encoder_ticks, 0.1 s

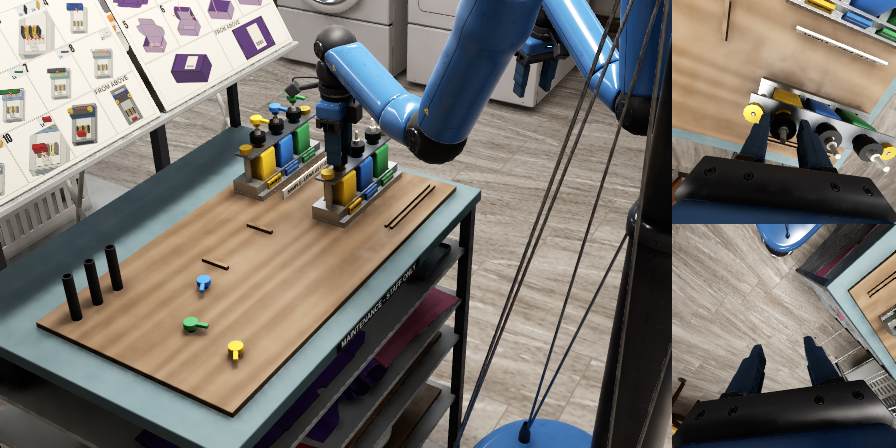R joints 28 -18 139 0 -112 0, 300 -336 205, 14 -8 -99, 48 88 -1, 53. L joints -22 20 85 0 -105 -145, 521 39 145, 0 0 -100, 23 -97 0, 38. Torso joints 844. Base. Camera -419 1220 941, 53 -66 -54, -79 -61 -3
2371,1847,3631,2044,770,2050,53,1801,2276,3018,2049,849,400,38,844,0,0,2048

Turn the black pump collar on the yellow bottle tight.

2371,1847,3631,2044,770,2050,53,1801,2274,3022,2050,847,730,38,844,0,0,2048
